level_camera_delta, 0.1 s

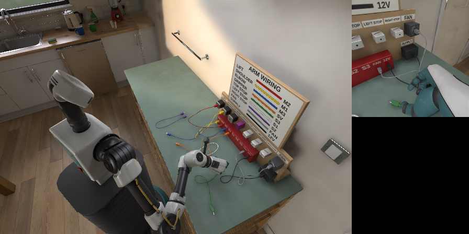R 193 938 544, 28 81 52, 88 0 -47, 15, tips 15 26 124, 15 67 125, 6 44 74, -10 40 66, -21 39 60. Base. Camera 1039, -5 72 69, 100 6 0

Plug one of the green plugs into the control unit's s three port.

R510529514500499500499t500501500i501500500m500501500r500500500l501500500 B500500500
